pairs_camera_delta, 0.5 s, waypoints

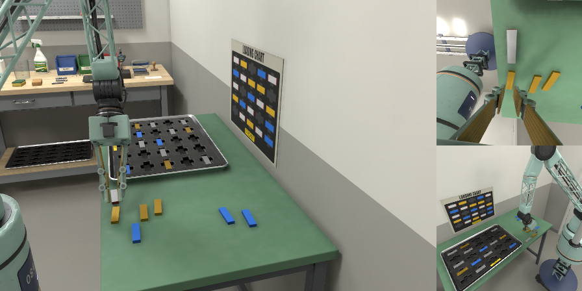R -319 150 1136, 10 98 -18, 98 -7 17, 26. Base. Camera 651, 0 -92 -39

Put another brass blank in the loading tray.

position x=+3 y=+20 z=-4 rotation rx=-0.8 ry=+0.0 rz=-0.3 | base forward=+0 left=+0 turn_left=+0.0
